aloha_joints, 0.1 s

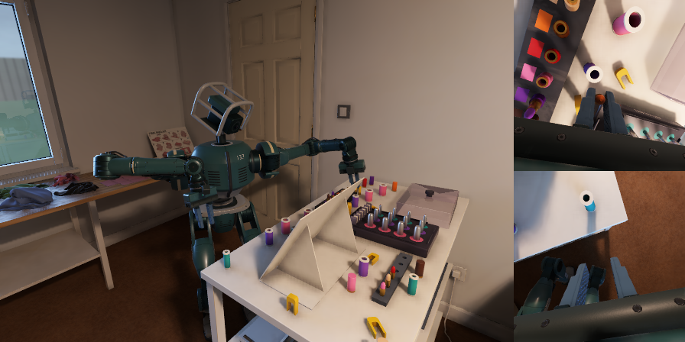R joints 117 48 -101 127 -80 80 54, 376 -141 131, 19 8 -98, 41 -91 0, 33. L joints 89 116 -74 114 83 -99 -50, 238 591 123, 6 24 -97, 72 66 21, 14. Torso joints 250. Base. Camera 1306 -232 603, -91 28 -30, 31 95 -3
[1.548, 2.016, -1.291, 1.988, 1.442, -1.733, -0.874, 0.12, 2.044, 0.837, -1.759, 2.218, -1.391, 1.394, 0.937, 0.30, 0.250, 0.000, 0.000, 0.000]

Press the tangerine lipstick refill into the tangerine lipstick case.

[1.511, 2.117, -1.279, 2.068, 1.396, -1.736, -1.144, 0.06, 2.044, 0.837, -1.759, 2.218, -1.391, 1.395, 0.937, 0.30, 0.250, 0.000, 0.000, 0.000]
